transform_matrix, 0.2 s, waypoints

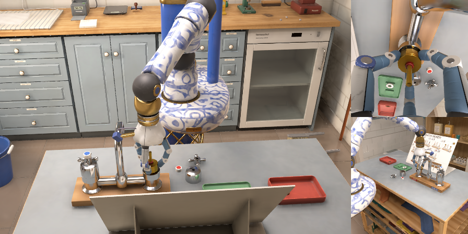R 542 -124 943, 1 0 -100, -95 30 -1, 35, tips 0 -26 146, 23 13 146, -22 13 145. Base. Camera 1412 -102 1616, -86 5 -51, 6 100 -1
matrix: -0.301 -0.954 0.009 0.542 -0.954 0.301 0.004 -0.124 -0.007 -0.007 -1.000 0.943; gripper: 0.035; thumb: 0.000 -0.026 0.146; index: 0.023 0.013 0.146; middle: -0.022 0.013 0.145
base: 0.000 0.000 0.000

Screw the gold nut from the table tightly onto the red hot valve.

matrix: -0.234 -0.972 0.009 0.542 -0.972 0.234 0.005 -0.124 -0.007 -0.007 -1.000 0.941; gripper: 0.036; index: 0.024 0.014 0.146; middle: -0.023 0.014 0.145
